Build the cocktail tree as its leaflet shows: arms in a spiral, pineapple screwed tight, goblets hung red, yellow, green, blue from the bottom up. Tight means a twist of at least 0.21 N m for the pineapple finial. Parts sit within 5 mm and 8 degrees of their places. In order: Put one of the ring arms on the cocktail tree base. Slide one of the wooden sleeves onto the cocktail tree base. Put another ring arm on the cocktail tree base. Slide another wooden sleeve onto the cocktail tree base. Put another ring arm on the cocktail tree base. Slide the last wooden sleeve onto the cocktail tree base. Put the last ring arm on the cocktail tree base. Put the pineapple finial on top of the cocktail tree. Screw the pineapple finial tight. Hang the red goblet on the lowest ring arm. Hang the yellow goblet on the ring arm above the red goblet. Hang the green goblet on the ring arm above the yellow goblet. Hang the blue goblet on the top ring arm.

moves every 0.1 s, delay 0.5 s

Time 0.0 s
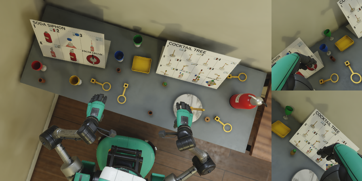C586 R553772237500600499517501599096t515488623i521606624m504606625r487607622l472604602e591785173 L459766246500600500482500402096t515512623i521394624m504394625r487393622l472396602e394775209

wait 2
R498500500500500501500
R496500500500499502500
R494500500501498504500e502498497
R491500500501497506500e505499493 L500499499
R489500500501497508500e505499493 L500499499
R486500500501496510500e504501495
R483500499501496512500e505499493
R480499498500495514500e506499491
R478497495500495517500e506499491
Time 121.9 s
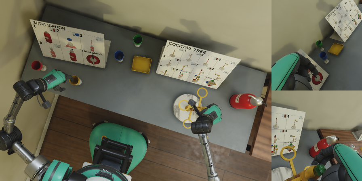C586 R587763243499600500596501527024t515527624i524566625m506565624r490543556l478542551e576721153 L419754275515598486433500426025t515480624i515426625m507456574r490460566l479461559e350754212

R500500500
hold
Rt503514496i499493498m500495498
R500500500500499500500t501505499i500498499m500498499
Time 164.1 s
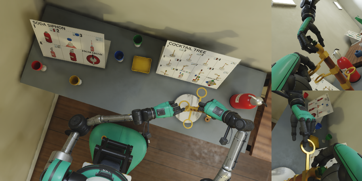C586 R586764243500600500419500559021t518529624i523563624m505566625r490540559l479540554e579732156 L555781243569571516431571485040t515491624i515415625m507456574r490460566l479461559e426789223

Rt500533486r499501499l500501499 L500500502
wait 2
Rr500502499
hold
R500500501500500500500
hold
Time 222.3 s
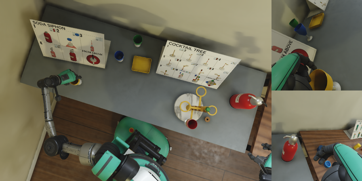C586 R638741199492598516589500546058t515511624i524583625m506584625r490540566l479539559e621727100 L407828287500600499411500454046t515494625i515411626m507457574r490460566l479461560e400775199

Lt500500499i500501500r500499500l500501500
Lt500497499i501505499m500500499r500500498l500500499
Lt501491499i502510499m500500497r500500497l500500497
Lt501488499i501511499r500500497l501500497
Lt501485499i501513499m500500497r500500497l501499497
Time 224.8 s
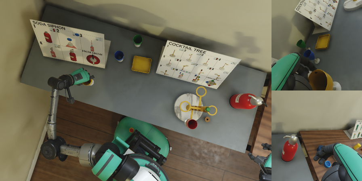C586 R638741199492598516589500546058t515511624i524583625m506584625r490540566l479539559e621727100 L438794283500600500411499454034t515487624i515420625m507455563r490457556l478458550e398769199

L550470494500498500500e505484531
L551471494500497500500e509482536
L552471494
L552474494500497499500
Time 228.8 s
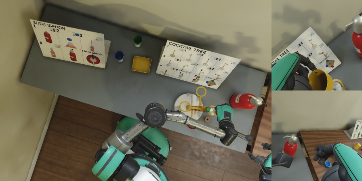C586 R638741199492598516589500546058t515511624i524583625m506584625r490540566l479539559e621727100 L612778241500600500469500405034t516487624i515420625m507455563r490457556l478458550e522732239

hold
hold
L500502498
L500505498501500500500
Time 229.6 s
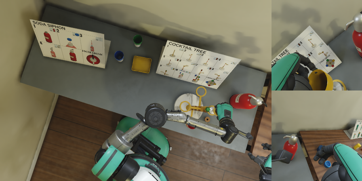C586 R638741199492598516589500546058t515511624i524583625m506584625r490540566l479539559e621727100 L612780242498600499469499405034t516487624i515420625m507455563r490457556l478458550e522733239

L500533500e501525503
L500528500e501524502
L499520500e499516502
L499511499e499507501
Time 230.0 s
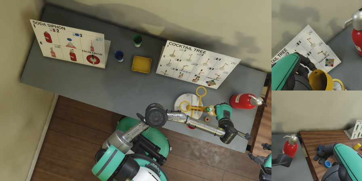C586 R638741199492598516589500546058t515511624i524583625m506584625r490540566l479539559e621727100 L612784242498600500469500405034t516487624i515420625m507455563r490457556l478458550e523737240

L500503500
hold
hold
hold
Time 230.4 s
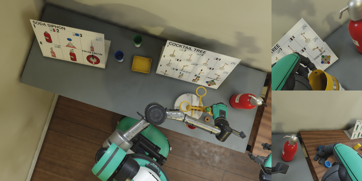C586 R638741199492598516589500546058t515511624i524583625m506584625r490540566l479539559e621727100 L612797242497600500469499405034t516487624i515420625m507455563r490457556l478458550e523746241

Lt500493500i501507500
Lt499500500i500501500
Lt500501500i500499500
Lt500501500i500498500
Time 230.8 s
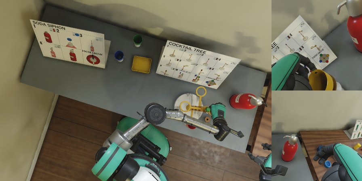C586 R638741199492598516589500546058t515511624i524583625m506584625r490540566l479539559e621727100 L612799242498600500469500405034t516487624i515420625m507455563r490457556l478458550e523746241

Lt501502500i500498500
L500497500t500503500i500498500
L500487500t500508500i500493500m500501504r500502504l500501503
L500476501500499500500t500506500m500500506
L501464508500497499500t500504500m500500506r500502507l501502506
L501457516500495500500m500500506l500501503
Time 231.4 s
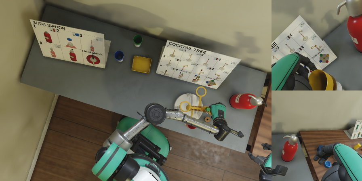C586 R638741199492598516589500546058t515511624i524583625m506584625r490540566l479539559e621727100 L612799242498600500469500405037t515489624i515418625m507455563r490457556l478458550e523746241

L502456528500492500500m500501505l501502504
L502461537500490500500t500503500i500497500m500501504r500500502l501501503
L496466544500489499500r500500502
L489470545500489499500r500500502l500500502
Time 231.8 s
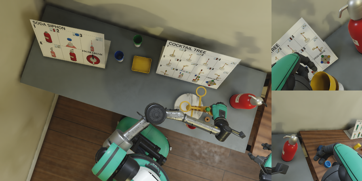C586 R638741199492598516589500546058t515511624i524583625m506584625r490540566l479539559e621727100 L613792242498600500470500405047t515495625i515411626m507455567r490459559l478459553e523743240

L478475545500491500500m500500501r500500502e487487510
L469480541500493500500e479487520
L462484539501494499500
L458488536501495499500
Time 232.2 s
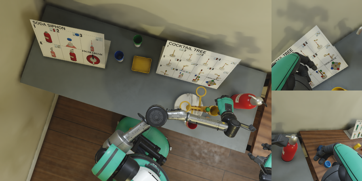C586 R638741199492598516589500546058t515511624i524583625m506584625r490540566l479539559e621727100 L613775255498600500482499402049t515497624i515409626m507456573r490459564l479461558e524736238

L455490534500496500500
L454493532500497501500
L453495531500497501500e459500523
L453497530500498500500e457499520
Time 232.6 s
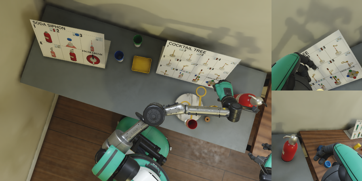C586 R638741199492598516589500546058t515511624i524583625m506584625r490540566l479539559e621727100 L604765272499600499494499400051t515498625i515408626m507456574r490459566l478461559e516732245

L453500530500498500500e458501517
L453506531499497500500e458506514
L454506532499497500500
L454511531500497500500
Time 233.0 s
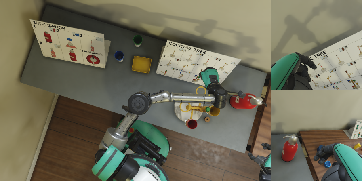C586 R638741199492598516589500546058t515511624i524583625m506584625r490540566l479539559e621727100 L585762286499600500499500400051t515498625i515408626m507456574r490459566l478461559e499732256

L456515531500497501500
L457516531500497500500
L458520531500497500500e465509502
L459523530500496500500
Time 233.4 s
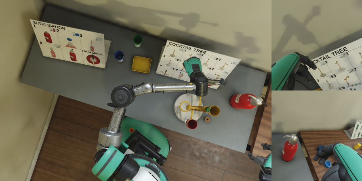C586 R638741199492598516589500546058t515511624i524583625m506584625r490540566l479539559e621727100 L566762299500600500503500400051t515498625i515408625m507456574r490459566l478461559e481733262

L460526530500496500500
L461527530500497500500
L462529530500497500500
L463531529500497500500
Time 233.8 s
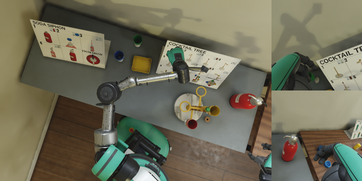C586 R638741199492598516589500546058t515511624i524583625m506584625r490540566l479539559e621727100 L547769312500600500507500400051t515498625i515408626m507456574r490459566l478461559e466738265

L464533528501496500500e482510497
L465533528501496500500e484508496
L466533528501497500500
L467534528500497500500
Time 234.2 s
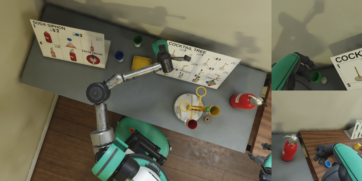C586 R638741199492598516589500546058t515511624i524583625m506584625r490540566l479539559e621727100 L531780324500600499512499401051t515498625i515408626m507456574r490459566l478461559e456743264

L469538527500497500500
L473537525501497499500
L481534519501498500500
L489527512501498500500
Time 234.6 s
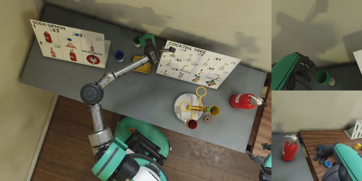C586 R638741199492598516589500546058t515511624i524583625m506584625r490540566l479539559e621727100 L516793336500600500517500401051t515498624i515408626m507456574r490459566l478461559e449747263

L496515506
hold
hold
hold
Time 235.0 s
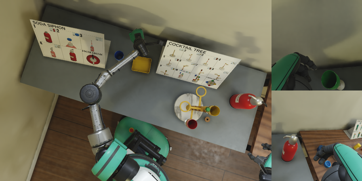C586 R638741199492598516589500546058t515511624i524583625m506584625r490540566l479539559e621727100 L504809347500600500521500402051t515498624i515408625m507456574r490459566l478461559e449752263

hold
hold
L501500500
hold
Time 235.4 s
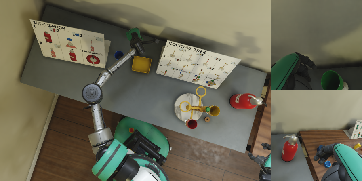C586 R638741199492598516589500546058t515511624i524583625m506584625r490540566l479539559e621727100 L502814350500600500522500402051t515498624i515408625m507456574r490459566l478461559e450754263

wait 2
L502508502
L504517504499501500500
L505525504
L504527504t500498500i500502500e512507502
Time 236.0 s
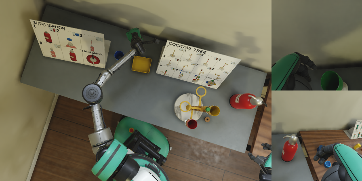C586 R638741199492598516589500546058t515511624i524583625m506584625r490540566l479539559e621727100 L502814349500600500522500402051t515498624i515408626m507456574r490459566l478461559e450754263

L503523503t500495500i500505500
L502515502
L500508500t500499500i500501500
L500502500t500495500i500505500m500500499r500500499l500500499
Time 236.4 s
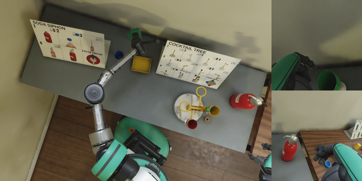C586 R638741199492598516589500546058t515511624i524583625m506584625r490540566l479539559e621727100 L504820351500600499521499402051t515498624i515408625m507456574r490459566l478461559e453756263

Lt500499500i500501500m499500500r500501500l501500500
Lt500496500i500504500
Lt500499500r500500501l500500501
Lt500494500i500507500
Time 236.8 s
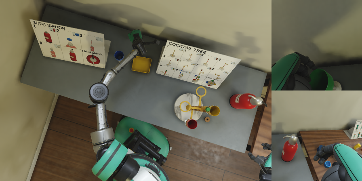C586 R638741199492598516589500546058t515511624i524583625m506584625r490540566l479539559e621727100 L505828352500600499521499402045t516494624i515412625m507456574r490459566l478461559e456758264

Lt500490500i500510500
Lt500496500i500504500r500500499l500500499
Lt500492499i501508499m501500497r500500497l501500498
Lt500488499i501512499l501499497
Lm501500497r500500497
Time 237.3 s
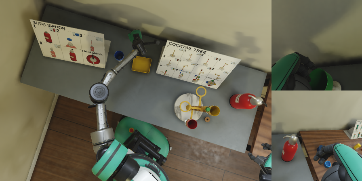C586 R638741199492598516589500546058t515511624i524583625m506584625r490540566l479539559e621727100 L505828352500600499521499402039t516491625i515417626m506456574r490460566l479461560e456758264

Lt501486498i501514498m500500497r500500497l501500497
Lm500500497r500500497l500500498
Lm500500497r500500497l500500498
L500498500m500500497r500500497l500500498
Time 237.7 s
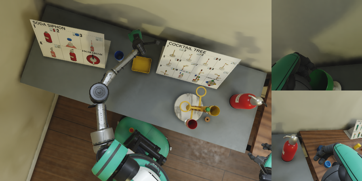C586 R638741199492598516589500546058t515511624i524583625m506584625r490540566l479539559e621727100 L505828352500600499521499402035t515488624i515420625m506456572r490460564l479461558e456758264

L500488500
L500476498t501486499m500500497r500499497l500499498
L502465490500501500500
L504459479500503500500m500500497l500499498
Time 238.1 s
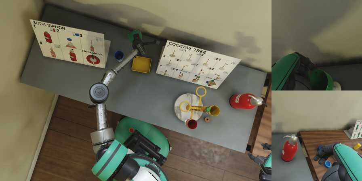C586 R638741199492598516589500546058t515511624i524583625m506584625r490540566l479539559e621727100 L504828352500600499521499402034t515487624i515420625m507456569r490460561l479460555e456759264

L508458468500505500500
L509462460500505500500m500499498r499499499l500499499
L510467456499506500500e475487492
L510468455499506500500e478488492
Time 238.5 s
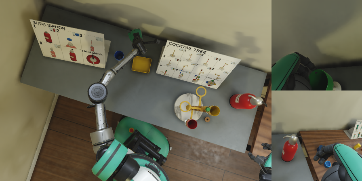C586 R638741199492598516589500546058t515511624i524583625m506584625r490540566l479539559e621727100 L505820350500600500521500402034t515487624i515420625m507456565r490459558l479460553e453756263

L511468455499506500500r500498499e483490493
L512468455499507500500
L514469455499508500500
L516470455499508500500
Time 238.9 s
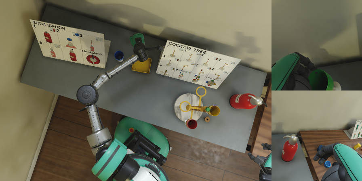C586 R638741199492598516589500546058t515511624i524583625m506584625r490540566l479539559e621727100 L508804335500600501514501401035t516487624i515420625m507455563r490458557l478459551e442750260

L519471456499509501500
L522471457499510501500
L526473458499512500500
L530473459499513500500e513489506
